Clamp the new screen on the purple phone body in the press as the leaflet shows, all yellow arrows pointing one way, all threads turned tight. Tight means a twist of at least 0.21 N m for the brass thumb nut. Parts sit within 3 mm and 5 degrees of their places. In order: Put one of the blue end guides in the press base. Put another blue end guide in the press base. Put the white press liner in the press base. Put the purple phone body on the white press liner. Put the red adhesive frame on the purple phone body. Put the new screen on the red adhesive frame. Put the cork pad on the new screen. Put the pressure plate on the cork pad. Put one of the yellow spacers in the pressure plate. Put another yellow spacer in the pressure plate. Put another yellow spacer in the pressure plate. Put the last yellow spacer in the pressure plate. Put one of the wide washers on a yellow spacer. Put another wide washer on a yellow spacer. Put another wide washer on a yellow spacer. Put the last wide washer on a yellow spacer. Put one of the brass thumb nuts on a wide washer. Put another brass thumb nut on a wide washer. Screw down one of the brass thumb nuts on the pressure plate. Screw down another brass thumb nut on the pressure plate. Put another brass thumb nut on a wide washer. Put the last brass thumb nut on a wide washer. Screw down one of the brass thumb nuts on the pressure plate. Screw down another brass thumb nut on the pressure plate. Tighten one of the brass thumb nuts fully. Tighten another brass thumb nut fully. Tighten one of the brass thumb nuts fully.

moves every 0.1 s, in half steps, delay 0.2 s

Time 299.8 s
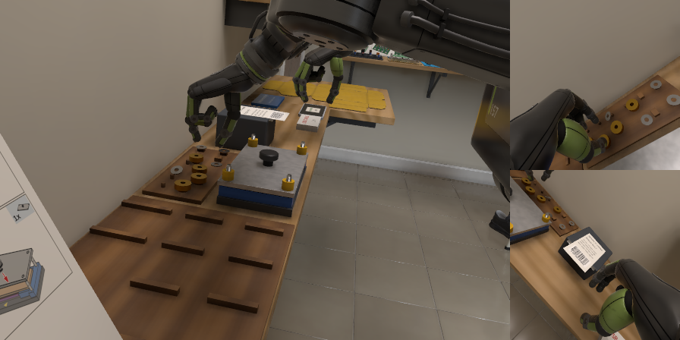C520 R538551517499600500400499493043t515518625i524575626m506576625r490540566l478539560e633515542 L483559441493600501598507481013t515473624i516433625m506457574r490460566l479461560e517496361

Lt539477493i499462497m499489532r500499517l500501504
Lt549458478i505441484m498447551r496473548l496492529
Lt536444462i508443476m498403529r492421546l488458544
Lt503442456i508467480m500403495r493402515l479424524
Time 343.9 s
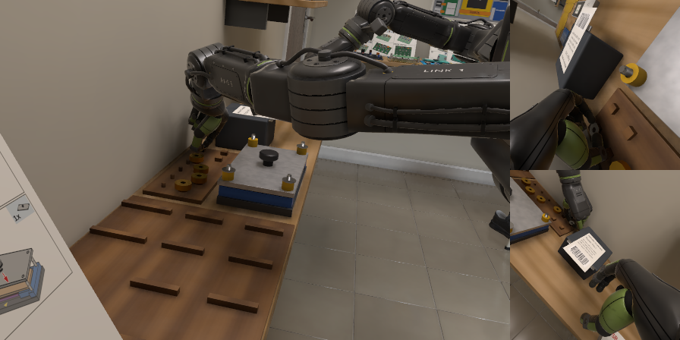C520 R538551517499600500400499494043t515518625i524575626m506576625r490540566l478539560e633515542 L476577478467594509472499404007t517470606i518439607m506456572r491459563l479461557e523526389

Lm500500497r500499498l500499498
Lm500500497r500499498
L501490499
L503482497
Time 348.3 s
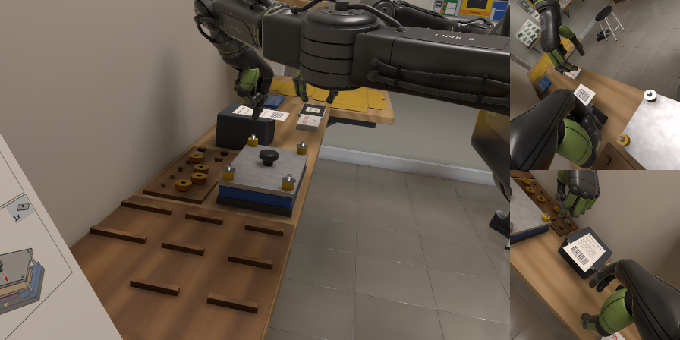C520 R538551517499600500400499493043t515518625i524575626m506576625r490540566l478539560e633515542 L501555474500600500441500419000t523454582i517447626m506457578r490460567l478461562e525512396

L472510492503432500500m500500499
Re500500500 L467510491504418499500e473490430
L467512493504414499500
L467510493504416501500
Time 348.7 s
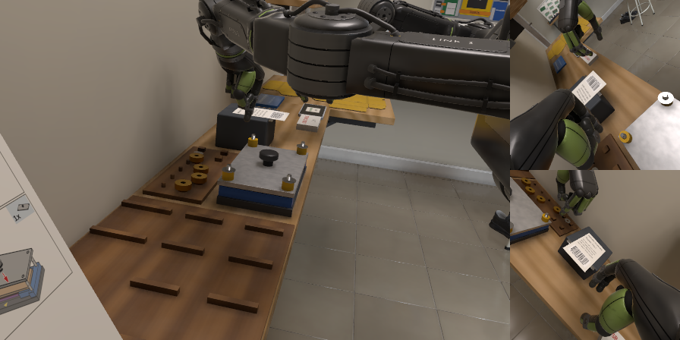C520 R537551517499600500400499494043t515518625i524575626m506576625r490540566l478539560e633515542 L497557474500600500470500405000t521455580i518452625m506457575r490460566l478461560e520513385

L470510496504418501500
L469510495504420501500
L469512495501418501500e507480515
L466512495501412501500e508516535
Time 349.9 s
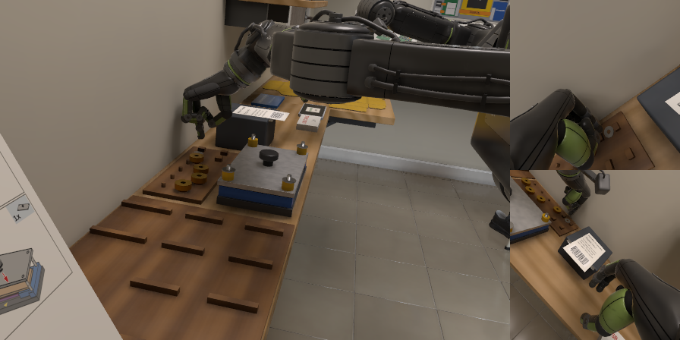C520 R538551517499600500400499494043t515518625i524575626m506576625r490540566l478539560e633516542 L477567472493600501598507480000t521455580i518452625m506457574r490460566l478461560e523516391

hold
L501506499
L501516499
L501524499
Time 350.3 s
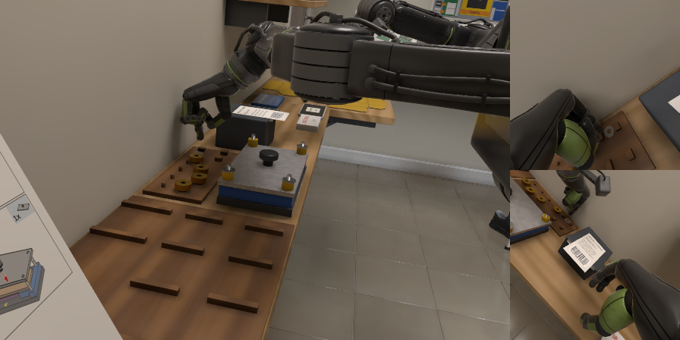C520 R538551517499600500400499493043t515518625i524575626m506576625r490540566l478539560e633515542 L477567471493600501598507481000t521455580i518452625m506457574r490460566l478461560e523516391

L501524499
L501514499
hold
hold
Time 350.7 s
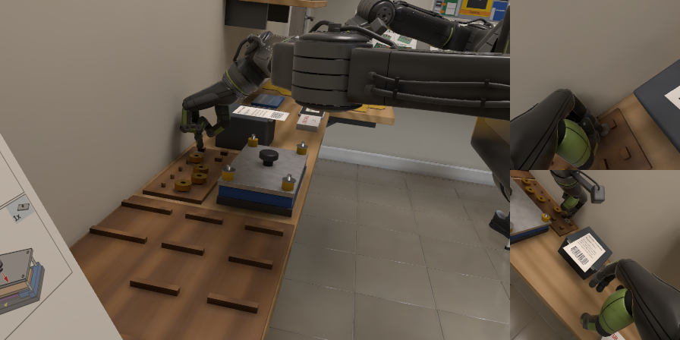C520 R538551517499600500400499494043t515518625i524575626m506576625r490540566l478539560e633515542 L477572472493600501598507480000t521455580i518452625m506457574r490460566l478461560e524519392

hold
L503500497
L503504497
L501508496
L500508497
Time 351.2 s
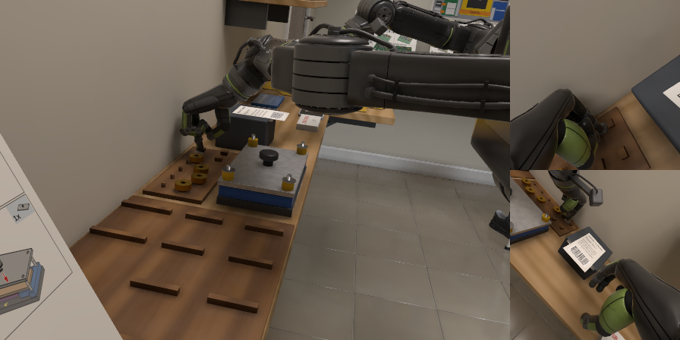C520 R538551517499600500400499493043t515518625i524575626m506576625r490540566l478539560e633515542 L477573472493600501598507480000t521455580i518452625m506457574r490460566l478461560e524519392

L500508497
L503498497i500501500
hold
L501498499i499500500
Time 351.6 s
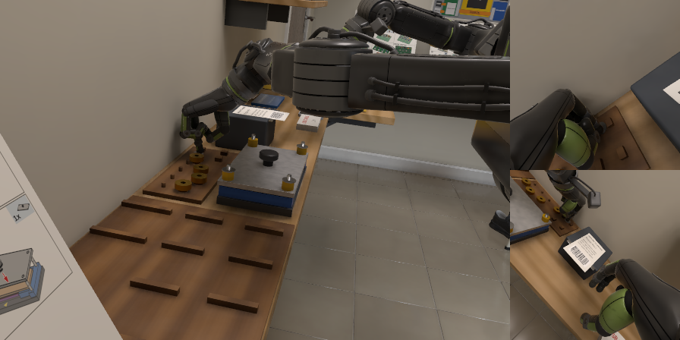C520 R538551517499600500400499494043t515518625i524575626m506576625r490540566l478539560e633515542 L477575472493600501598507481000t521455580i518453624m506457574r490460566l478461560e524520392

hold
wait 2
L503498497i500499500
L508498497501500501500
L513498496
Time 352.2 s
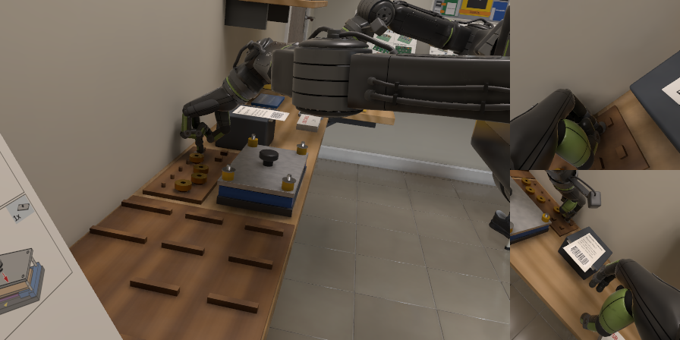C520 R538551517499600500400499493043t515518625i524575626m506576625r490540566l478539560e633515542 L477575472493600501598507480000t521456580i517453624m506457574r490460566l478461560e524520392

L514498494
L517500494i500498501
L517500494
L515502496
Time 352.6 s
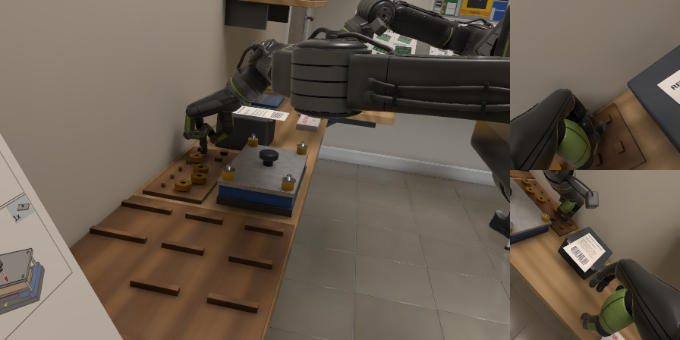C520 R538551517499600500400499493043t515518625i524575626m506576625r490540566l478539560e633515542 L479575471493600501598507481000t521456580i518454624m506457574r490460566l478461560e523520390

L515502496500500500500
L517502494i499500500
L517502494
L513502496i500501500
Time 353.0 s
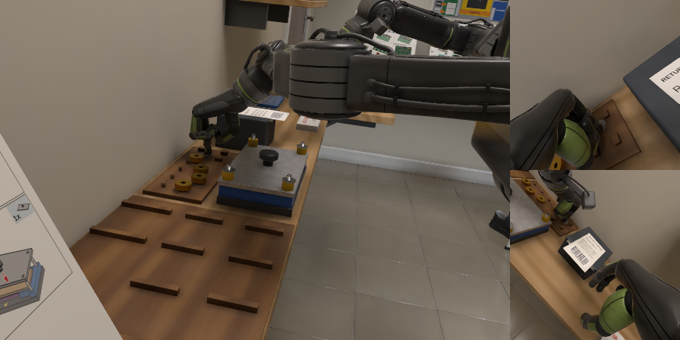C520 R538551517499600500400499494043t515518625i524575626m506576625r490540566l478539560e633515542 L482574471492600501598508481000t521456580i517451625m506457574r490460566l478461560e523520389

L508502497
Li500502499
hold
Li500503499
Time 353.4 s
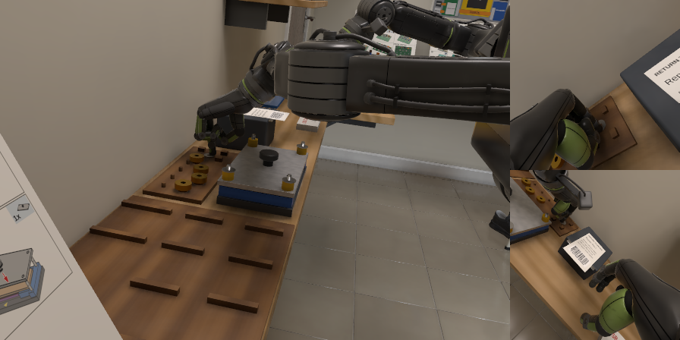C520 R538551517499600500400499494043t515518625i524575626m506576625r490540566l478539560e633515542 L484574470492600501598508481000t521456580i517451625m506457574r490460566l478461560e522520388

L501492499i500502500
L503478497i500502499
L503464497
L504458499i500499501
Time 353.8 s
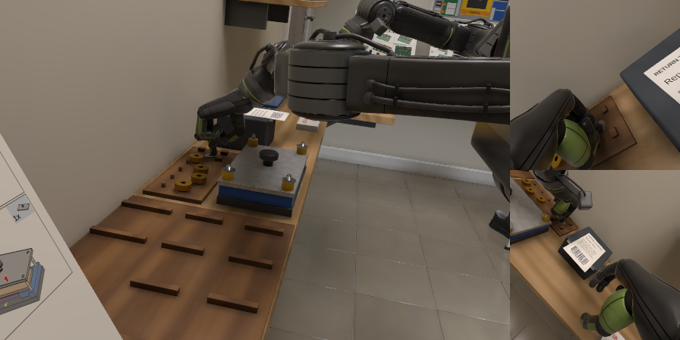C520 R538551517499600500400499494043t515518625i524575626m506576625r490540566l478539560e633515542 L484574470492600501598508481000t521456580i517452624m506457574r490460566l478461560e522520388

L501464499i500498501
L501480499
hold
hold
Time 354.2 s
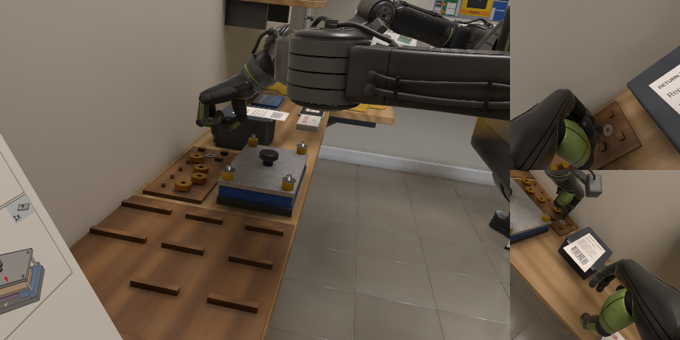C520 R538551517499600500400499493043t515518625i524575626m506576625r490540566l478539560e633515542 L484566470492600501598508481000t521456580i518453624m506457574r490460566l478461560e522516388

hold
L510480496499506496500
L520462494498510493500
L524454493498512490500
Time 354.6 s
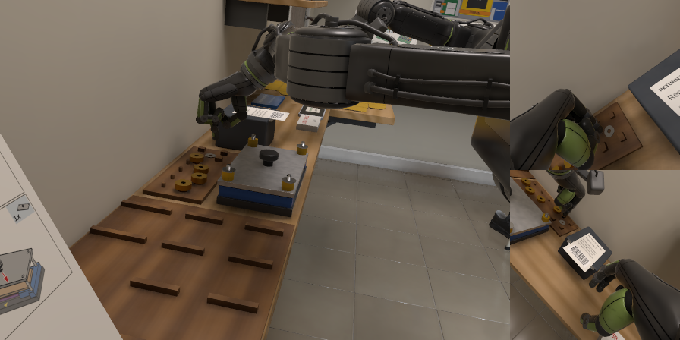C520 R538551517499600500400499494043t515518625i524575626m506576625r490540566l478539560e633515542 L485566470493600501598507480000t521456580i518453624m506457574r490460566l478461560e522516388

L523458494498512490500
L514474497
L506490497499502499500
hold
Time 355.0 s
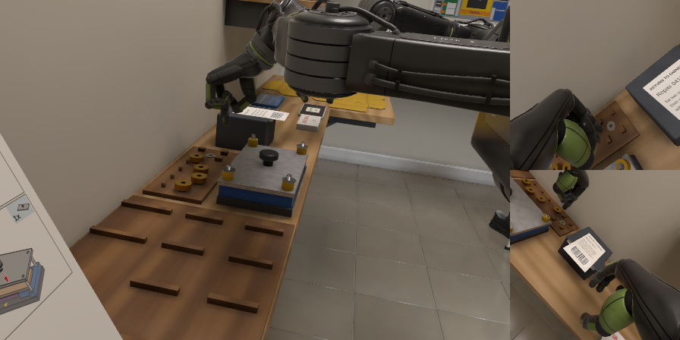C520 R538551517499600500400499493043t515518625i524575626m506576625r490540566l478539560e633515542 L489557469499600500596501472000t521456580i518453624m506457574r490460566l478461560e521513386

hold
Li499499500
Lt500500507i499491502
Lt498509529i498478504
Lt495532543i496457503
Lt494551534i498449498l501500500
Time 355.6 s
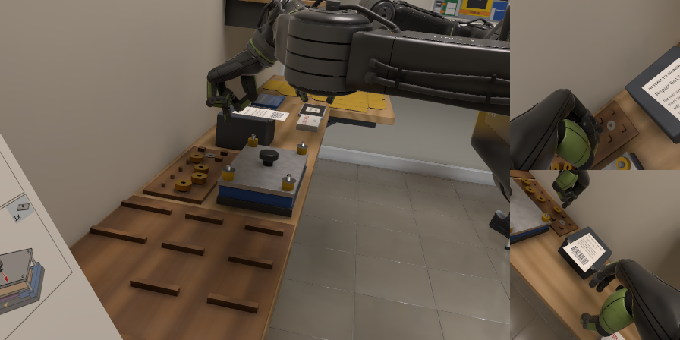C520 R538551517499600500400499494043t515518625i524575626m506576625r490540566l478539560e633515542 L489557469500600500596500472000t521456581i517452624m506457574r490460566l478461560e521512386

Lt497545515
Lt499528500i501481496
Li501493498
Lt500505499
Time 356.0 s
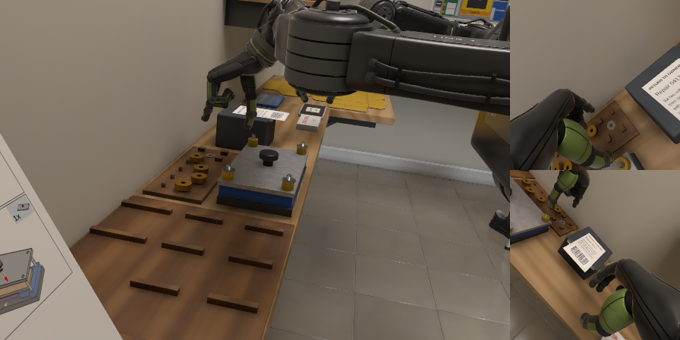C520 R538551517499600500400499493043t515518625i524575626m506576625r490540566l478539560e633515542 L489557469500600500596500472056t515501625i514402626m506457574r490460566l478461560e521512386

hold
Li500499500
Lt500495501i500505501
L499502496t500487501i500512501
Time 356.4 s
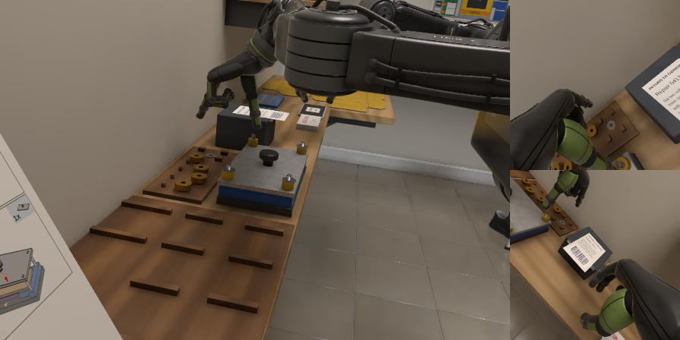C520 R538551517499600500400499493043t515518625i524575626m506576625r490540566l478539560e633515542 L489557469500600500596500472071t515512623i515395624m506457574r490460566l479461560e521512386

L496508493t500487501i500512501e499498499
L493510490t500489498i500509499
L493508490t500490492i500510489
L494510492t500487485i500511484
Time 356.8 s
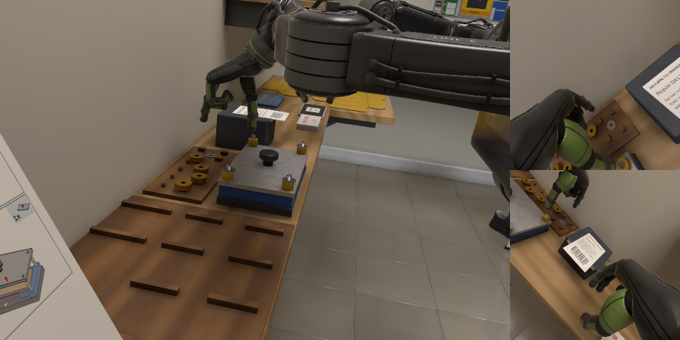C520 R538551517499600500400499494043t515518625i524575626m506576625r490540566l478539560e633516542 L489558469500600500596500472054t515501624i515407626m506457574r490460566l479461560e520512385

L494510492t500490485i500510484
L494510492t501489489i501509491
L496510493t501491496i501506498
L494512494t500497499i500501499m500500499r500500499l500500499
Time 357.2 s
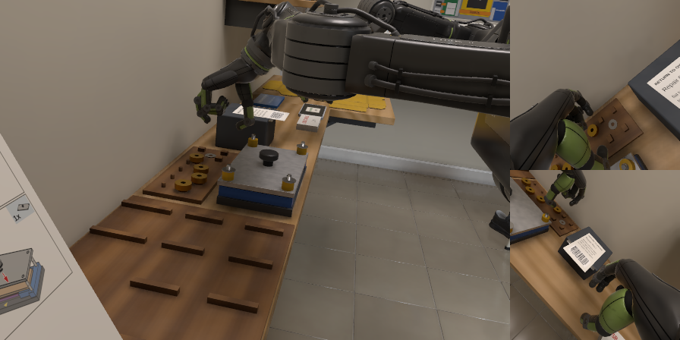C520 R538551517499600500400499493043t515518625i524575626m506576625r490540566l478539560e633516542 L487561467500600500596500472032t516486611i516421611m506457574r490460566l479461560e520513384

L493512496t500497500i500504500m500499500r500499500l501500500
L494510497r500500501
L496510499i501505500m500500501r500500501
L496510501t500499500
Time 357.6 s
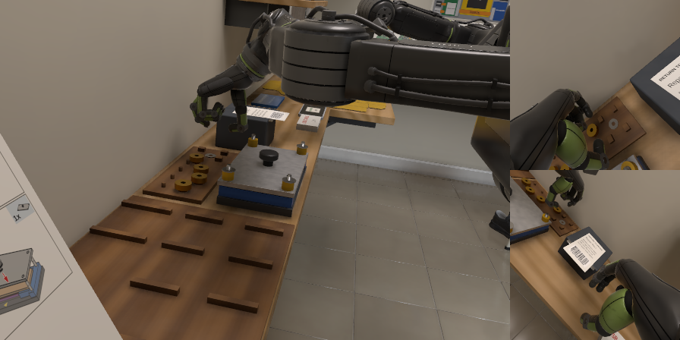C520 R538551517499600500400499493043t515518625i524575626m506576625r490540566l478539560e633516542 L485564467500600500596500472023t516479607i516426608m506457574r490460566l479461559e520515383

L496512501t500500499i500502499r500500499
L497512503t500497498i500504498m500500498r500500497l500500498
L497510506t500500499i500501500m500500499r500500499l499500500
L497508506t500498500i500502500m500500499r500500499l500500499
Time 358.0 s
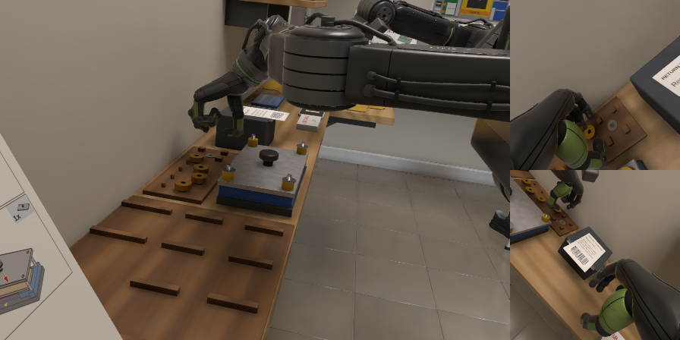C520 R538551517499600500400499494043t515518625i524575626m506576625r490540566l478539560e633516542 L484567467500600499596500472018t516477607i517431608m506456575r490460566l479461560e520517384

L497508506t501500501i500498501m500500501r500500502l500500501
L497510506r500500501
L497510506
L497510506
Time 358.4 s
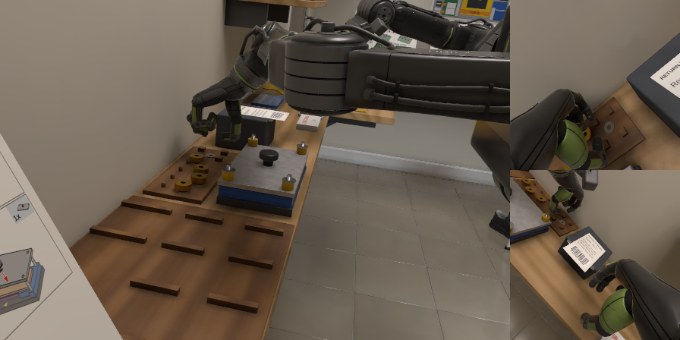C520 R538551517499600500400499494043t515518625i524575626m506576625r490540566l478539560e633516542 L483569469500600499596500472015t517475606i517433607m506457573r490460565l479461559e521518386

L497508506
L499504504
hold
hold
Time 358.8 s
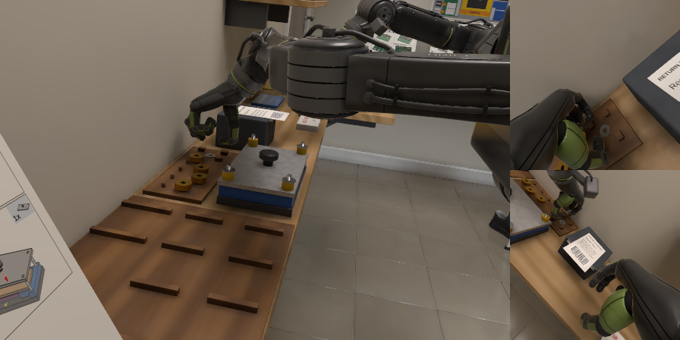C520 R538551517499600500400499494043t515518625i524575626m506576625r490540566l478539560e633516542 L482572471500600499596500472016t517475606i517431608m506456574r490460566l479461560e522520388

hold
L501516496
L501534499
L501534499
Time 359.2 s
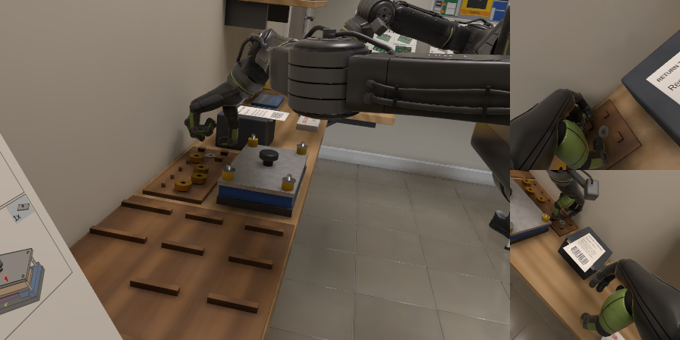C520 R538551517499600500400499493043t515518625i524575626m506576625r490540566l478539560e633516542 L482574471500600500596500471016t517475606i517431608m506456574r490460566l479461560e522521388

L501524499
hold
L503502497
Lt500495500i500504501
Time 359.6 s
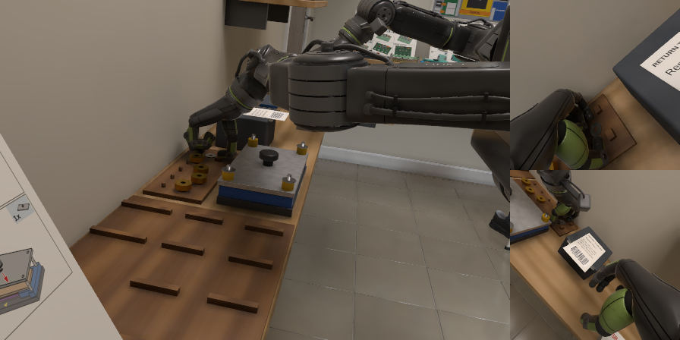C520 R538551517499600500400499493043t515518625i524575626m506576625r490540566l478539560e633516542 L482579471500600500596500471016t517475606i517432607m506456574r490460566l479461560e523524389

hold
Li500504500
Lt500498500i500505500
hold
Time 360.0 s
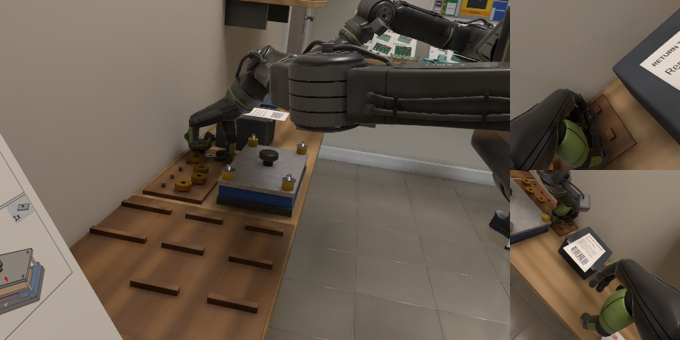C520 R538551517499600500400499493043t515518625i524575626m506576625r490540566l478539560e633516542 L482579471499600500596501471011t517471606i518435608m506456574r490460566l479461560e523524389

Lt500498500i500504500
Lt500502500i500501500
Lt500499499i500502499m500500499r500500499l500500499
Lt500498499i500503499m500500497r500500497l501500497
Lt501497499i501504499
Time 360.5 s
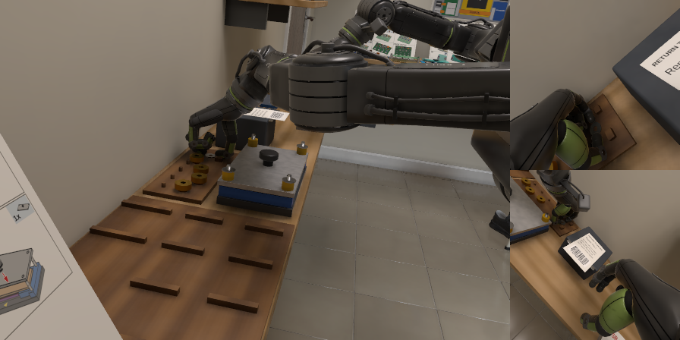C520 R538551517499600500400499494043t515518625i524575626m506576625r490540566l478539560e633516542 L482579471499600500596500471008t517470606i518438608m506457574r490460566l479461560e523524389

Lm500500497r500500497
Lm500500497r500500497l500500498
Lt500497499m500500497l500500498
L503498497m500500497r500500497l500500498
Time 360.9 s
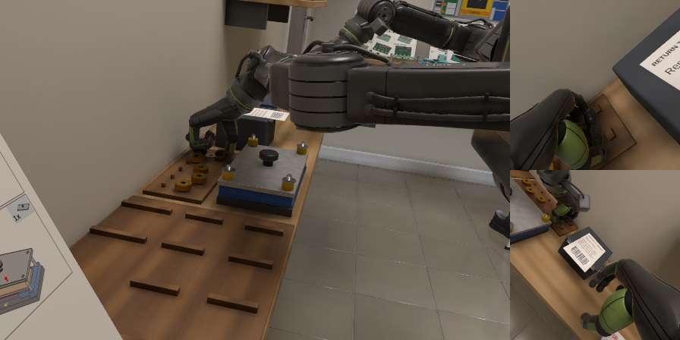C520 R538551517499600500400499493043t515518625i524575626m506576625r490540566l478539560e633515542 L482579471499600500596500471008t518470606i518438607m506456571r490460563l479461557e523524389

L503490497m500500497l501499498
L501478499e499482504
L501456499m500499498r500499498l500499498
L513438496
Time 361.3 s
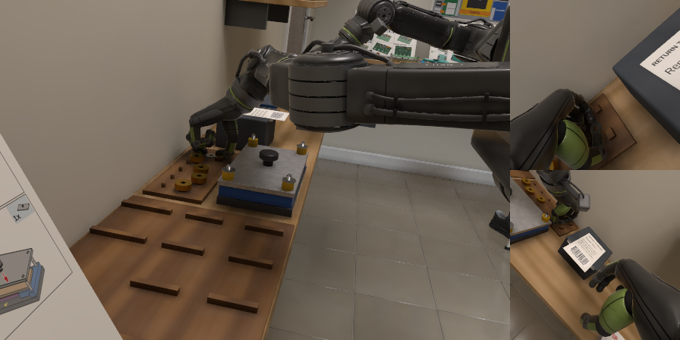C520 R537551517499600500400499493043t515518625i524575626m506576625r490540566l478539560e633516542 L482578471500600499596500472008t518470607i518438608m506456566r490460559l479460554e523522389

L549432487
L585440479m500500499r499498499l500499499
L592460477e491478480
L579482482e496486487
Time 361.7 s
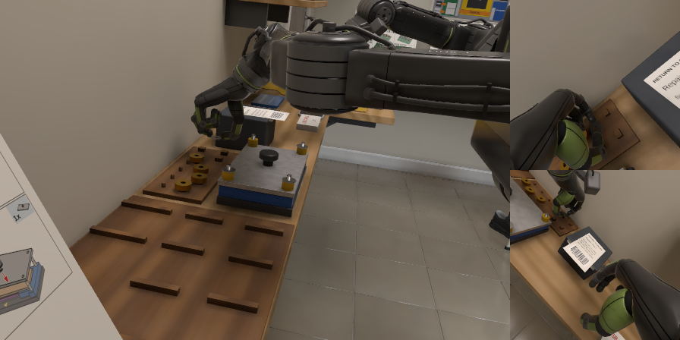C520 R537551517499600500400499493043t515518625i524575626m506576625r490540566l478539560e633516542 L486568470500600500596500472008t518470607i518438608m506455565r491459558l479460552e521517386

L548494488
hold
hold
hold
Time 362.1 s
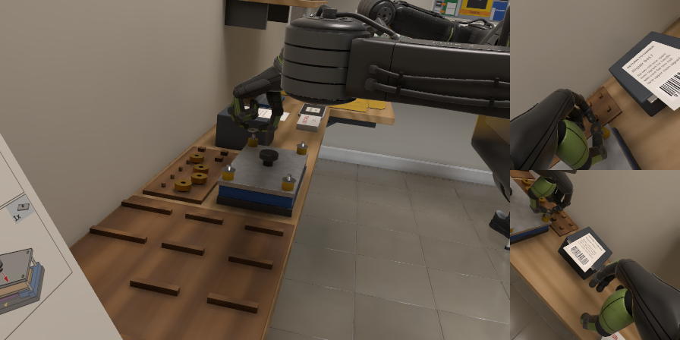C520 R538551517499600500400499494043t515518625i524575626m506576625r490540566l478539560e633516542 L502562466499600500596501472008t518470607i518438608m506456564r490458557l478459552e519514383

hold
L503502500497500500500
L503506500493500502500
L501508499
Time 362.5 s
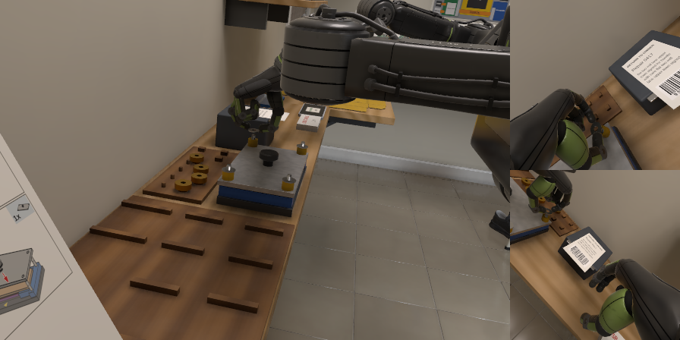C520 R537551517499600500400499493043t515518625i524575626m506576625r490540566l478539560e633516542 L502562466500600500596500472008t518470607i518438608m506456564r490458557l478459552e520514383

L501506499
L501506499
L503506497
L503508497
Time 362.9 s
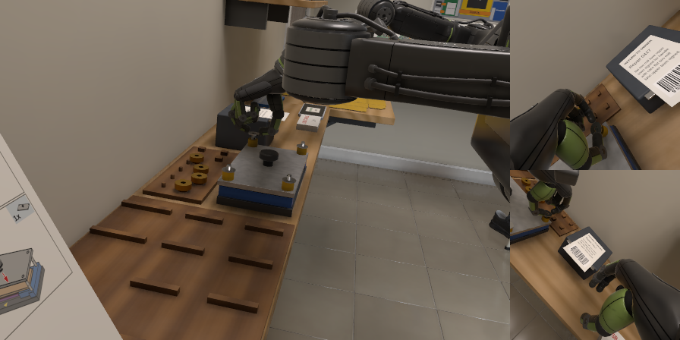C520 R538551517499600500400499493043t515518625i524575626m506576625r490540566l478539560e633516542 L502564467499600496596500472008t518470607i518438608m506456564r490458557l478459552e520515384

L500508497
hold
hold
hold
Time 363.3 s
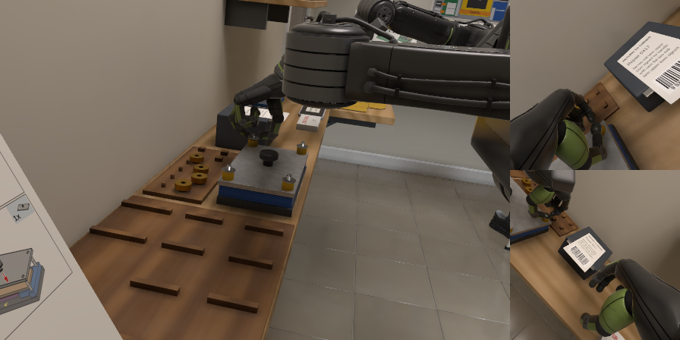C520 R538551517499600500400499493043t515518625i524575626m506576625r490540566l478539560e633516542 L502566467499600496596500472008t518470607i518438608m506456564r490458557l478459552e520516384

hold
Lt500499499i500502499
Lt500500499i500501500
Lt500502500i500498500
